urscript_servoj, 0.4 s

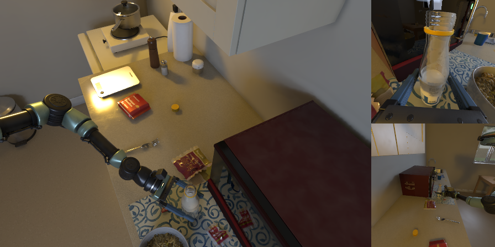R joints -40 66 114 96 14 -14 98, 571 -261 73, 60 -71 -37, -77 -64 -1, 70. Torso joints 697. Camera 432 -485 833, 27 56 -78, 89 -45 -1
servoj([-0.7036, 1.1569, 1.9847, 1.6672, 0.2518, -0.2505, 1.7166])
rq_move(31)
set_torso([0.697])

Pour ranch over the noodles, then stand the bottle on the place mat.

servoj([-0.7101, 1.1597, 1.9890, 1.6750, 0.2510, -0.2522, 1.7165])
rq_move(0)
